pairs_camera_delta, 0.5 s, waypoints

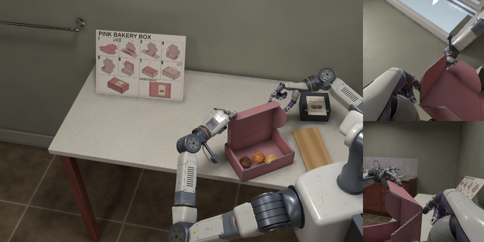R 380 -61 1903, -56 82 13, -83 -55 -14, 34, tips 15 13 124, 15 81 125, 6 44 74, -10 40 66, -21 39 60. L 183 -1 1829, 46 -8 88, -54 76 36, 34, tips 15 -13 124, 15 -81 126, 6 -43 74, -10 -40 66, -22 -39 60. Camera 1540, -5 -69 -72

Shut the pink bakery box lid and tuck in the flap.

R: position x=+3 y=+23 z=-11 rotation rx=+3.3 ry=-3.8 rz=+16.2 grip=+1 thumb thumb_x=+1 thumb_y=+0 thumb_z=+0 index index_x=+0 index_y=+0 index_z=+1 middle middle_x=+0 middle_y=+0 middle_z=+0 ring ring_x=+0 ring_y=+0 ring_z=+0 little little_x=+0 little_y=+0 little_z=+0 | L: position x=+16 y=+24 z=-5 rotation rx=+6.9 ry=+8.4 rz=-9.0 grip=-1 thumb thumb_x=+0 thumb_y=+0 thumb_z=+0 index index_x=+1 index_y=+2 index_z=+0 middle middle_x=-1 middle_y=+0 middle_z=+0 ring ring_x=-1 ring_y=+0 ring_z=+0 little little_x=+1 little_y=+0 little_z=+0
